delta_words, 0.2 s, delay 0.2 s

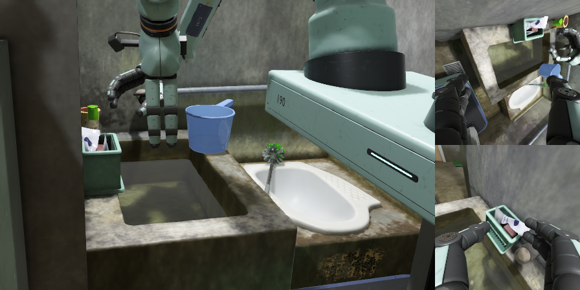R -225 326 1274, -47 50 -73, -88 -19 44, 68, tips 0 -46 177, 15 44 178, -15 44 178. L -95 225 913, -2 84 54, -12 -53 84, 152, tips 0 92 177, 15 -91 178, -15 -91 178. Camera 526, 2 32 95, 100 -5 0

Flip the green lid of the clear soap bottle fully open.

R left 35 down 40 away 60 tipnear 15 cw 26 tipright 8 close 2t500501500i500499500m500499500 L left 18 down 33 away 78 tipaway 8 cw 2 tipleft 1i500500500m500500500
